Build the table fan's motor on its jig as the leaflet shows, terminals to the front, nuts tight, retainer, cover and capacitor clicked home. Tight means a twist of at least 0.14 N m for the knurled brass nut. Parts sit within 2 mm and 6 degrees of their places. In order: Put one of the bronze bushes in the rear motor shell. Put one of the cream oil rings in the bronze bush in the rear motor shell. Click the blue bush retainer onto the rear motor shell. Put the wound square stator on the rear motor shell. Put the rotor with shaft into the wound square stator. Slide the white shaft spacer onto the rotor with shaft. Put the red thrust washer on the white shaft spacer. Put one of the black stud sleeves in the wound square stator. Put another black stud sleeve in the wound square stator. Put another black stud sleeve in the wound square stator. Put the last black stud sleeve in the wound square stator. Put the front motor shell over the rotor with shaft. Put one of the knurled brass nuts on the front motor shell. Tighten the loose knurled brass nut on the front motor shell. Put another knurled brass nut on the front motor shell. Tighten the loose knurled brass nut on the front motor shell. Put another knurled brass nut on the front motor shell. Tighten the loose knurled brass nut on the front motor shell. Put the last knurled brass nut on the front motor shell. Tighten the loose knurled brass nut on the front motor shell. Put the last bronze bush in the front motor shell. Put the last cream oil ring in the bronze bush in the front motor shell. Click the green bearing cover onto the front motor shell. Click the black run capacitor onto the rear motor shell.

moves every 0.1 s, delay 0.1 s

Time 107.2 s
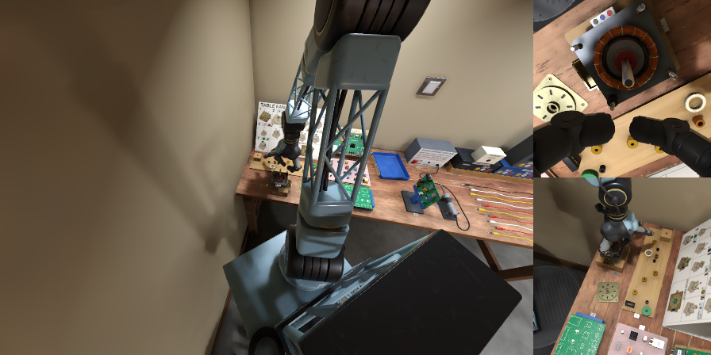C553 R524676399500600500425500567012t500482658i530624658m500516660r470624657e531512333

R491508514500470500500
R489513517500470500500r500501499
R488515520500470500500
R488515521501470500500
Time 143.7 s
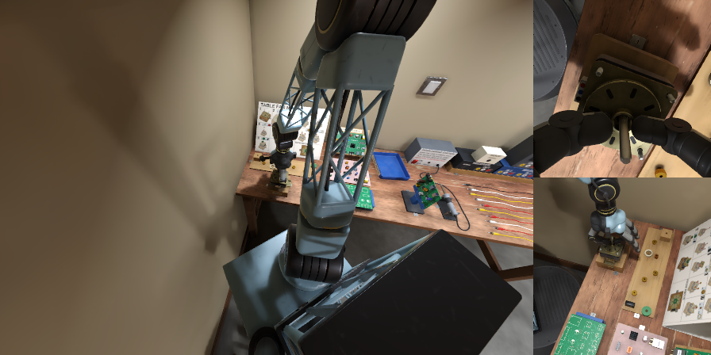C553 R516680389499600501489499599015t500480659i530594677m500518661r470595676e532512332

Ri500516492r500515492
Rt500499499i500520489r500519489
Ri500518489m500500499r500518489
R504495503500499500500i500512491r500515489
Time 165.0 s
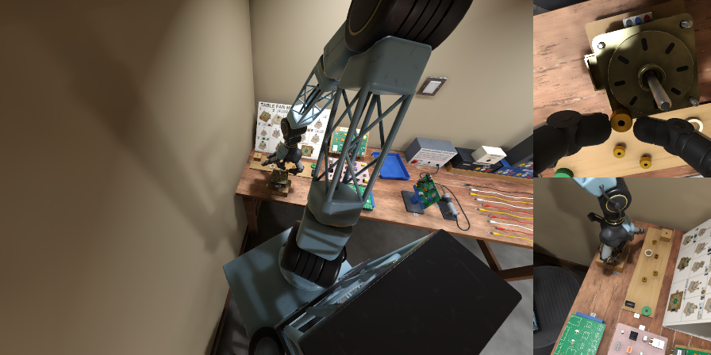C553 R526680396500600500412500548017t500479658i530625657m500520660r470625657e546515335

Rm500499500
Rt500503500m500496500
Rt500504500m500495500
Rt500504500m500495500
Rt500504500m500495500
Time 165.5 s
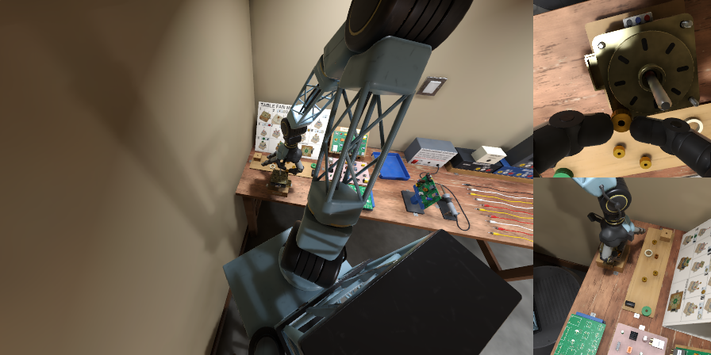C553 R526680396500600500412500548012t500481658i530625657m500516660r470625657e546515335

Rt500502498i500498502m500494497r500499501
Rt500508495i500494505m500485491r500495504
Rt500513491i500493506m500477485r500493506
Rt500514491i500493506m500477484r500493506
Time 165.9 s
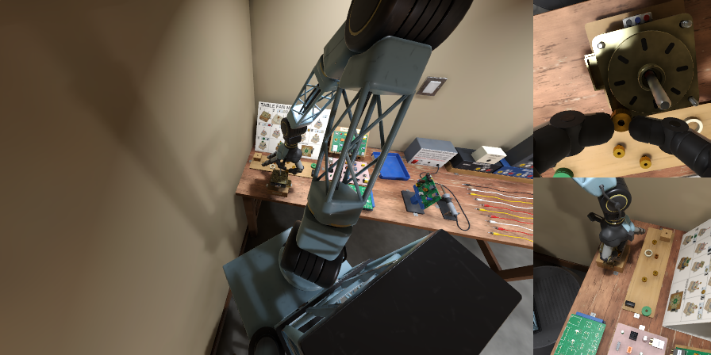C553 R526680396500600500412500548011t500481658i530622660m500516660r470622660e546515335

R500501500500505500500t500515491i500492506m500475484r500492506
R500501500500511500500i500492506r500492506
R500501500500515500500i500492506r500492506
R500501500500517500500i500492505r500492505
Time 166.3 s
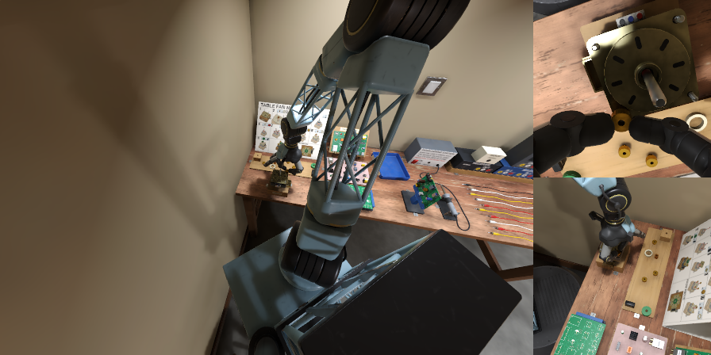C553 R526680396500600500417500556011t500481658i530613667m500516660r470613667e545514335

R500501500500517500500i500492505r500493505
R500502500500517500500
R500502500500517500500i500495503r500496502e499501501
R500502500500517500500t500515491i500495502r500501499
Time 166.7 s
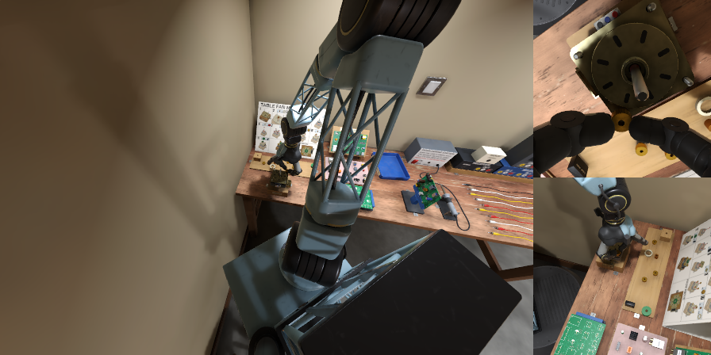C553 R526680396500600500433500575011t500481658i530605672m500516660r470606672e542514335

R500502500500516500500
R500503500500516500500i500497501r500498501
R500503500500517500500i500495502
R500503500500517500500
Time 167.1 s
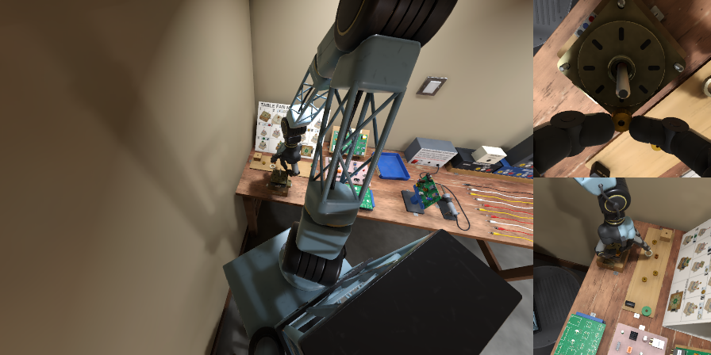C553 R526680396500600500453500588011t500481658i530599674m500516660r470605672e541514335

R500502500500517500500
R500502500500517500500
R500502500500517500500r500498501
R500502500500517500500
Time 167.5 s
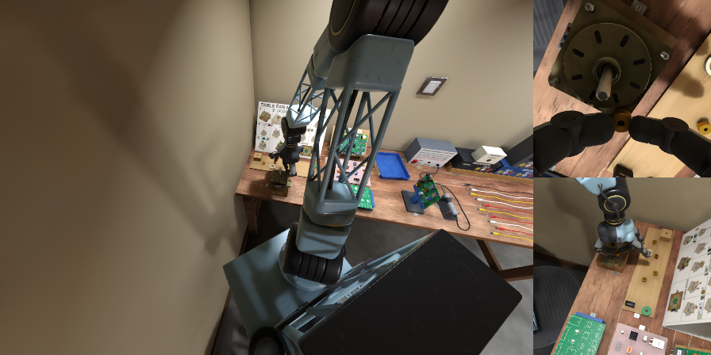C553 R526680396500600500475500597011t500481658i530595676m500515660r470602674e538514335

R500502500500517500500
R500502500500517500500
R500502500500517500500
R500502500500517500500
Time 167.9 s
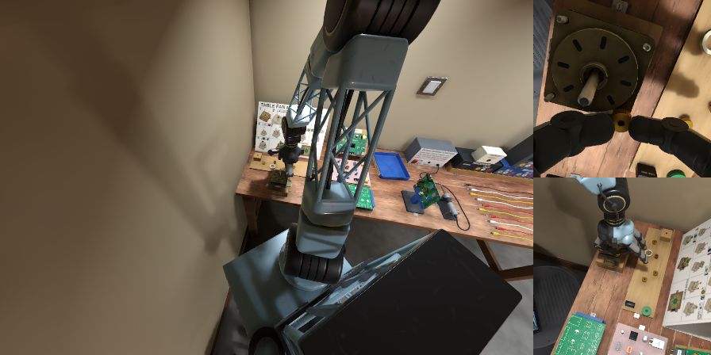C553 R526680396500600500499500600011t500481658i530595676m500515660r470601674e536513335

R500502500500517500500
R501502500500517500500
R500502499500517500500
R500502499500517500500
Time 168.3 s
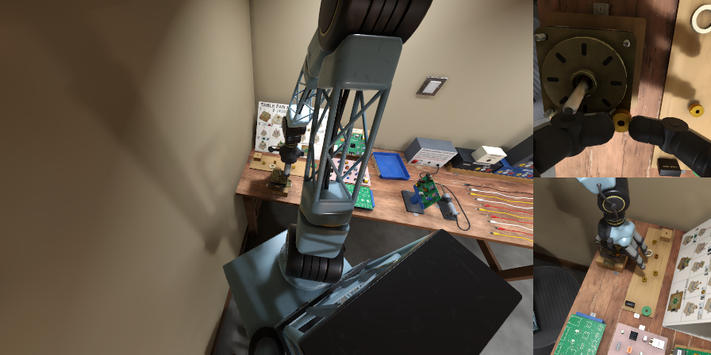C553 R526680396500600499522501597011t500481658i530595676m500515660r470601674e534513335

R500502499500513500500
hold
hold
R500500500500500500500
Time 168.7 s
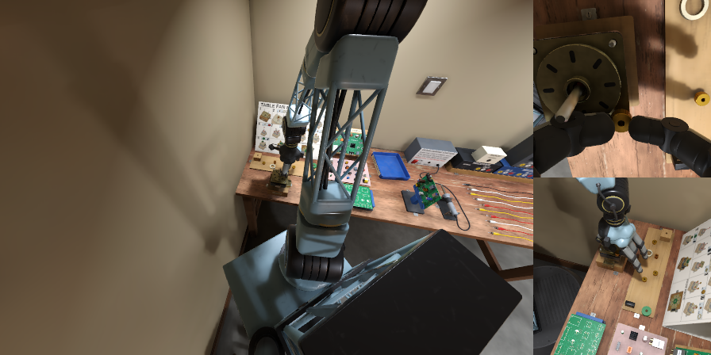C553 R526680396500600499535500593011t500481658i530595676m500516660r470601674e532513335

hold
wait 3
Rt500508496m500487493
Rt500500499m500499500
Rt500499500m500501500
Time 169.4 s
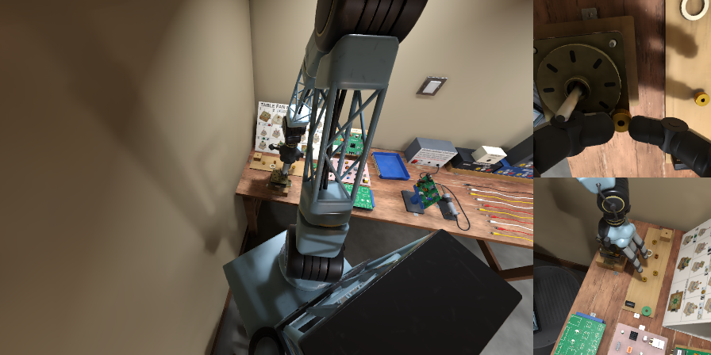C553 R526680396500600499535501594011t500481658i530595676m500515660r470600674e532513335

hold
Rt500498500m500502500
Rm500502500
Rt500496500i500507497m500504500r500506497
Rt500497500i500518490r500514491
Rt500498500i500520488r500513491
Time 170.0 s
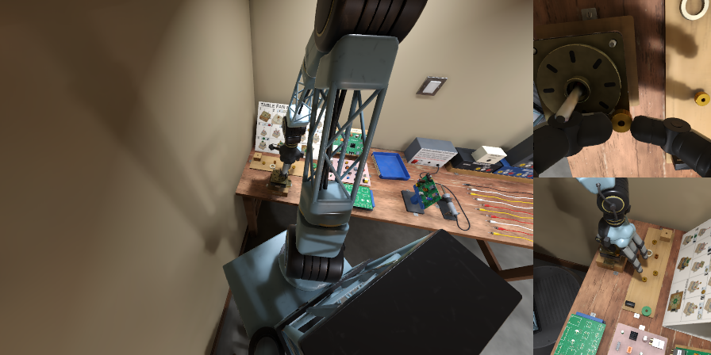C553 R526680396500600499535501594015t500479658i530597675m500518660r470602674e532513335

Ri500516489r500511492
R500500500500495500500i500513490r500512490
R500501500500484500500i500509493r500510492
R500502499500475500500i500506495
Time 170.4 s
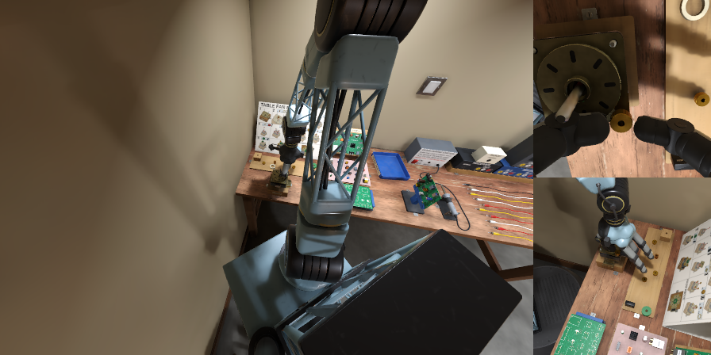C553 R526680396500600499533500594020t500477658i530618662m500520660r470617663e532513335

R500501499500471500500i500503497r500504497
R500500500500469500500t500501500
R500499500500468500500
R500499500500468500500
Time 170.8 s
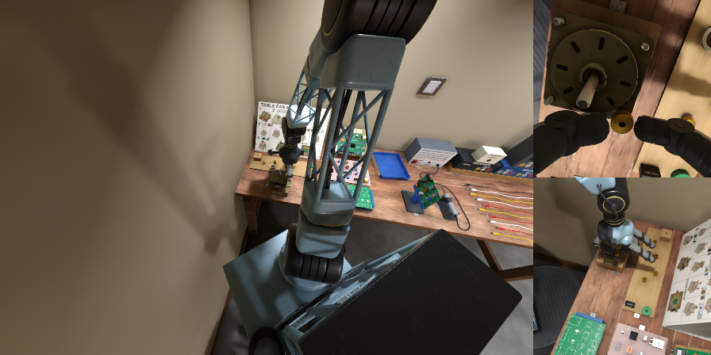C553 R526680396500600500493500600020t500477658i530624657m500520660r470625657e536513335

R500499500500468500500i500501500
R500500500500468501500
R500500500500468501500
R500499500500470500500
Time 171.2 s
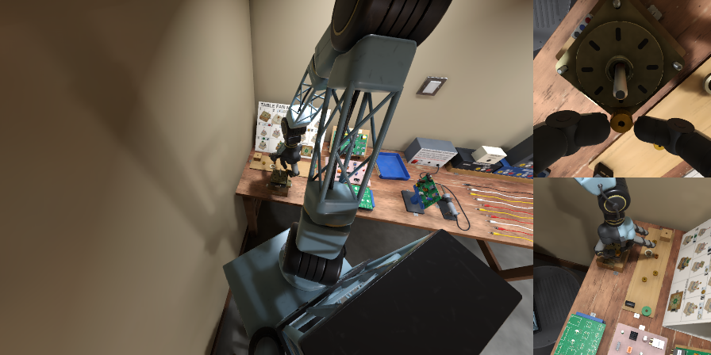C553 R526680396500600500448500585019t500478658i530626656m500520660r470625657e540514335

R499499500500472500500
R500500500500476500500e512502500
R501500500500481500500
R500500500500488500500
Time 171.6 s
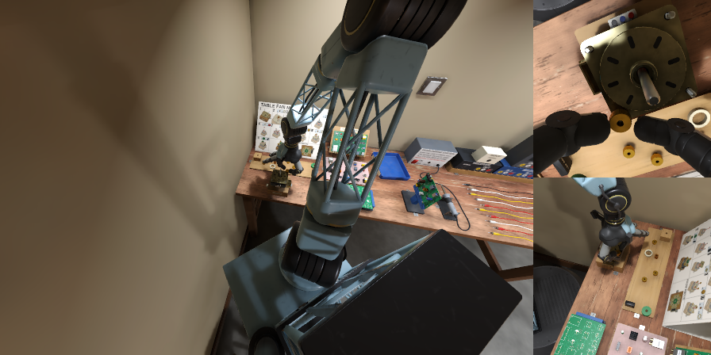C553 R526680396500600500418500557019t500478658i530625657m500520660r470625657e545514335

R499500500
hold
hold
Rt500503500m500496499
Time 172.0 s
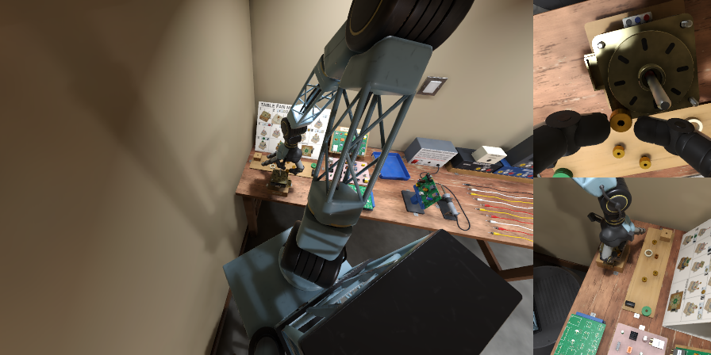C553 R526680396500600500412500548019t500478658i530625657m500520660r470625657e546515335

Rt500505500m500494499
Rm500495500
Rt500504500m500495500
Rt500501499m500496498
Rt500507495i500496503m500487492r500496503
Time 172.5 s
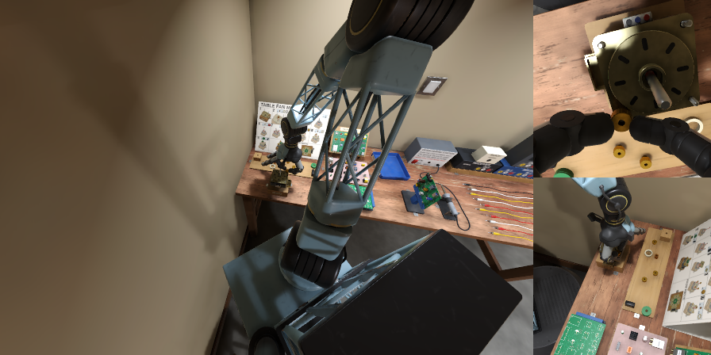C553 R526680396500600500412500548012t500481658i530625657m500516661r470625657e546515335

Rt500512492i500493506m500479486r500493506
Rt500514491i500492506m500477484r500492506
R500500500500503500500t500515491i500492506m500475484r500492506
R500500500500510500500i500492506r500492506
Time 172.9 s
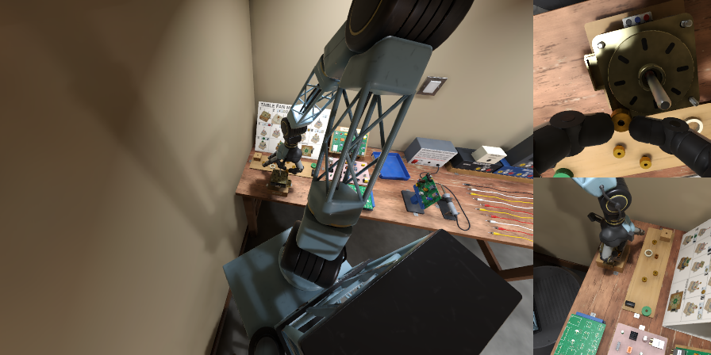C553 R526680396500600500412500548012t500481658i530617663m500516660r470617663e546515335

R500501500500515500500i500492505r500492505
R500501500500517500500i500492505r500492505
R500501500500514500500i500492505r500492505
R500501500500510500500i500492505r500492505
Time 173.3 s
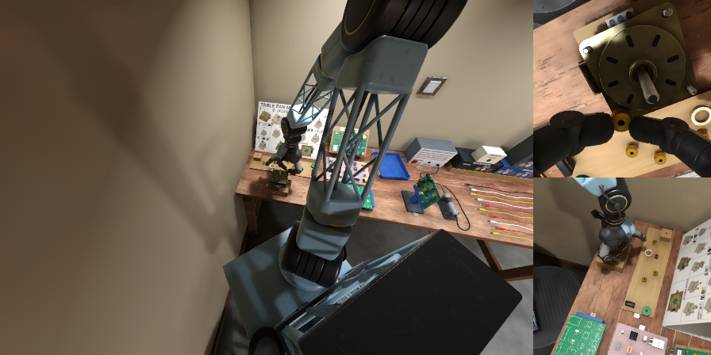C553 R526680396500600500424500565012t500481658i530608669m500516660r470608669e544514335

R500501500500507500500i500492505r500492505
R500501500500507500500i500492504r500492504
R500500500500498500500
hold
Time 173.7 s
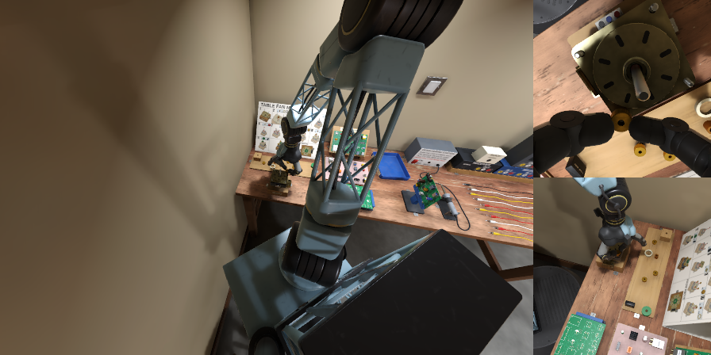C553 R526680396500600499430500571012t500481658i530598675m500516660r470598675e543514335

Ri500497501r500497501
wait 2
Rt500509495m500485492
Rt500501500i500501500m500498500r500501500
Rt500499500m500501500
hold
Rt500498500m500502500
Rt500497500i500508496m500504500r500508496
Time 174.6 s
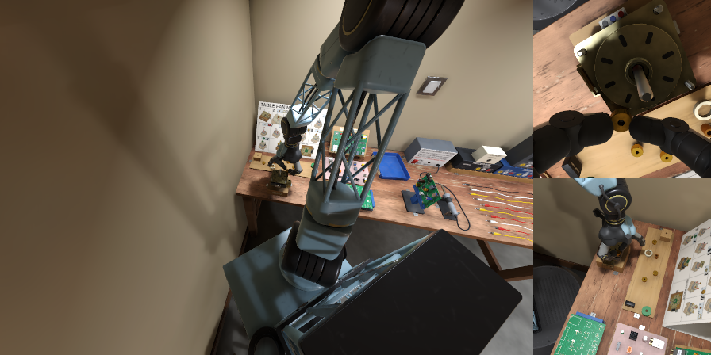C553 R526680396500600500427500568013t500480658i530596676m500516661r470596676e543514335

Ri500517490r500517490
Ri500520487r500517490
Ri500516489r500516489
Ri500512491r500514490
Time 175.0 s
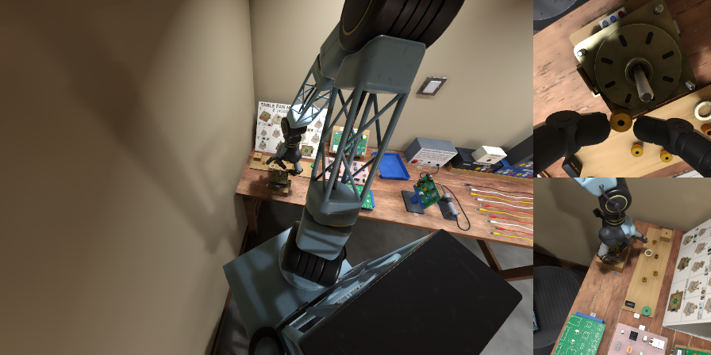C553 R526680396500600500427500568019t500478658i530612666m500520661r470611667e543514335

R500496503i500508494r500511492
R502488510500498500500i500506495
R503490520500495500500i500504497
R505503531500490500500r500501499
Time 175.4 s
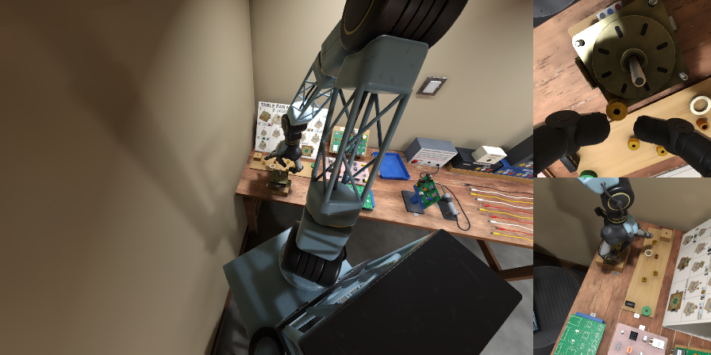C553 R526677399500600500426500567019t500478658i530623658m500520661r470623658e543514334

R506517540500486500500r500501499
R507522543500485500500
R507522543501486500500
R507521544501486500500
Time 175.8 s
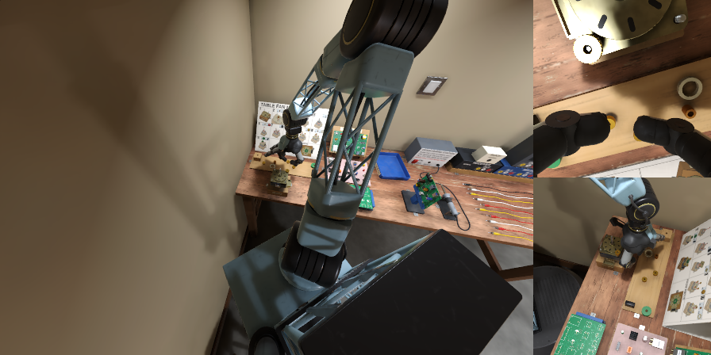C553 R529683415500600499414500551019t500478658i530625657m500520661r470624657e549521346

R507522541501487500500
R506522534501489500500
R503522523501493500500
R501521512501496500500
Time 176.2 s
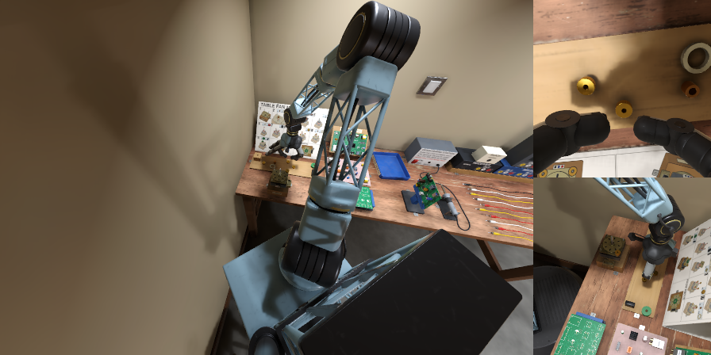C553 R532693431500600499406500535019t500478658i530624657m500520661r470625657e554533361

R500517504
hold
R500502499
hold
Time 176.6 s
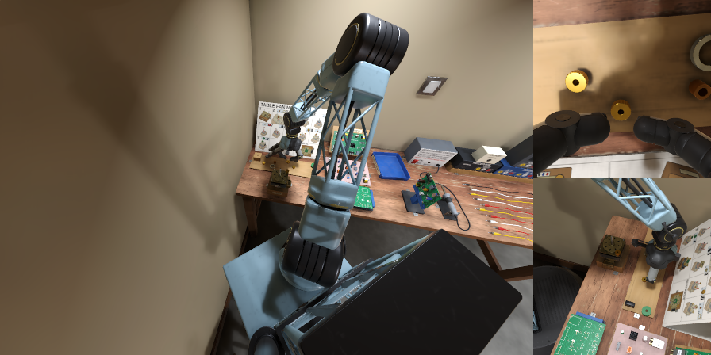C553 R532698433500600500406500533019t500478658i530624657m500520661r470625657e555538366

hold
R500506500
R500511500
R500513500
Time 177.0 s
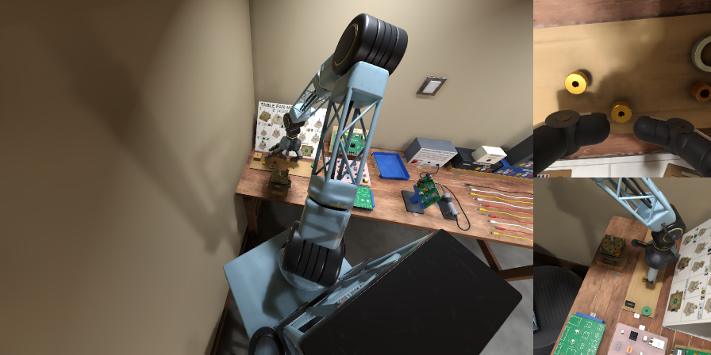C553 R532700433500600500406500534019t500478658i530624657m500520661r470625657e555538367

R500509500
R500505499
hold
hold
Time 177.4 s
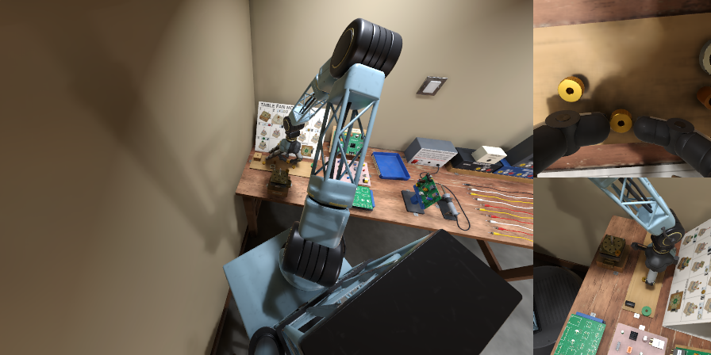C553 R532703433500600500406500534019t500478658i530624657m500520661r470625657e554541369

hold
Rt500504500m500496500
Rt500505500m500494500
Rt500505500
Rt500504500m500494500
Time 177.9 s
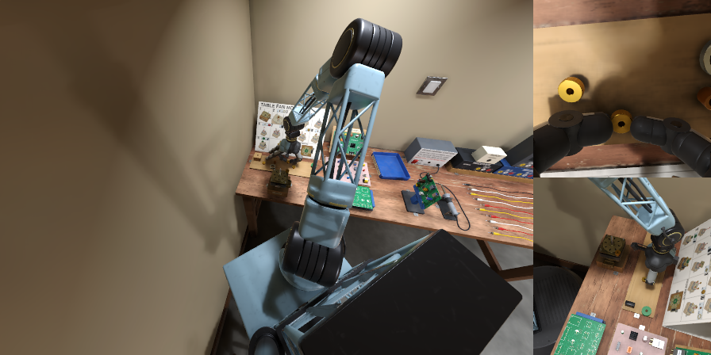C553 R532703433500600500406500534012t500481658i530624657m500516661r470625657e554541369

Rt500500499m500497498
Rt500502498i500496503m500494496r500495504
Rt500503497i500493506m500493495r500493506
Rt500504497i500493506m500494497r500493506
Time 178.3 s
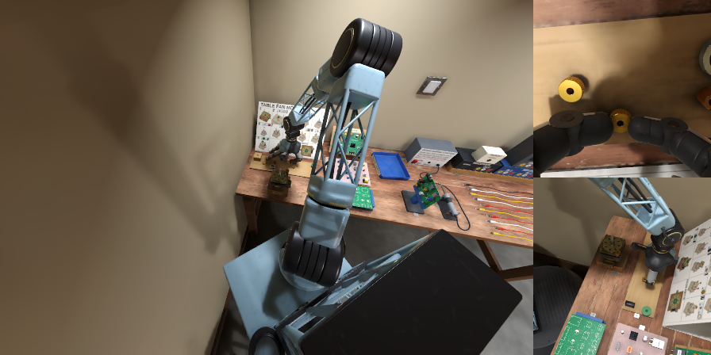C553 R532703433500600500406500534011t500480658i530622659m500515660r470622659e554541369

R500491499i500492506r500492506
R498474496i500492506r500492506e503485483
R494462489500503500500i500492506r500492506e499475474
R489462480500509500500i500492505r500492505e491471470
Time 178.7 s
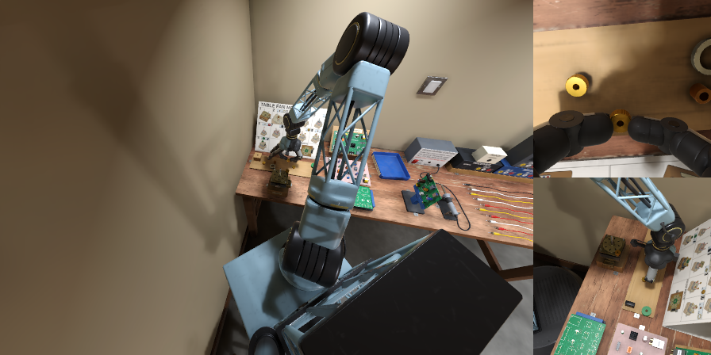C553 R531696432500600500406500534011t500480658i530613666m500515660r470613666e555538366

R484467471500513500500i500492505r500492505
R480469464500514500500i500493504r500493504
R479468460499515500500i500493504r500493504
R479468460499515500500
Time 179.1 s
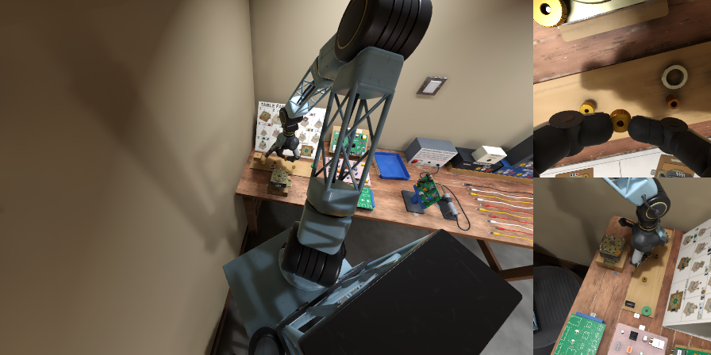C553 R524682419500600501414500551011t500480658i530604672m500515660r470604672e549525352

R479469460499515500500i500495502r500495502
R479469459499515500500
R479469459499515500500i500497501r500497501
R479469460499515501500i500496502r500496502
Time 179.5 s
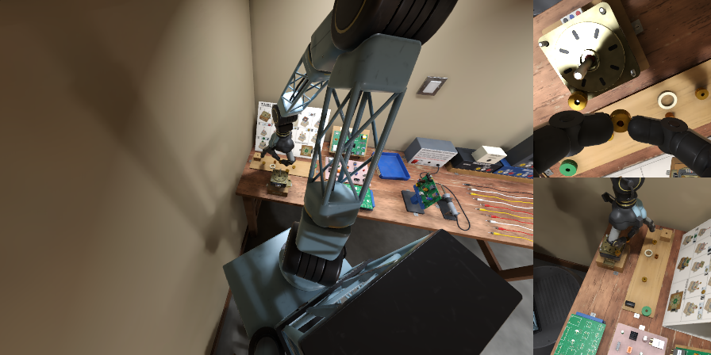C553 R516669402501600501427500568011t500480658i530598675m500515660r470598675e539513333

R479474461499515501500
R479484461499515500500
R483504470499512500500
R491528484
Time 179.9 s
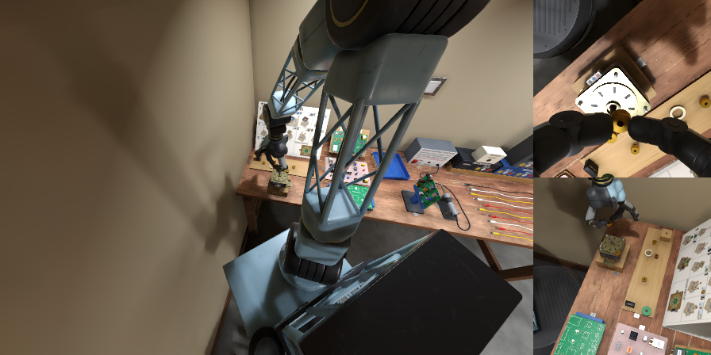C553 R507660386501600501444500583011t500480658i530595677m500515660r470594677e531505313

R498539496
R500535500
R500521499
R499509499
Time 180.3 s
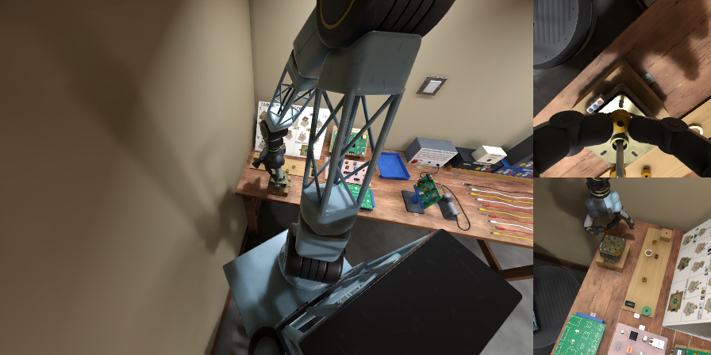C553 R506674383500600500446500584011t500480658i530594677m500515660r470594677e531508323

hold
hold
hold
hold
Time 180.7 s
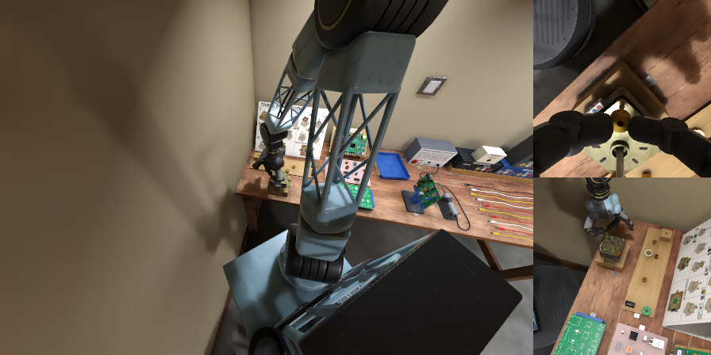C553 R505675383500600500446500584011t500480658i530594677m500515660r470594677e531509325

R500500501
R500501501
R500503501
R500505500
R500505500
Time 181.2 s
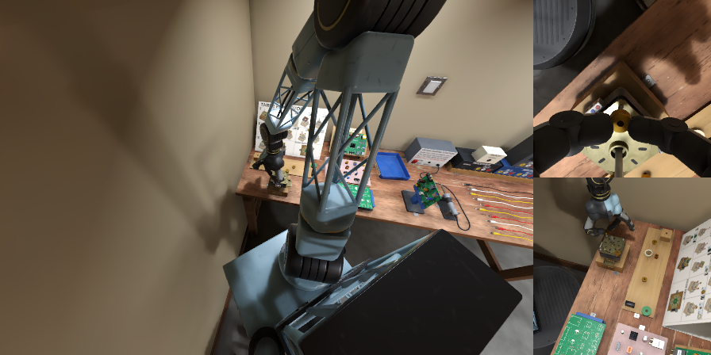C553 R505676383500600500446500584011t500480658i530594677m500515660r470594677e531509326

R500505500
R500505500
R500506500
R500505500e504502506
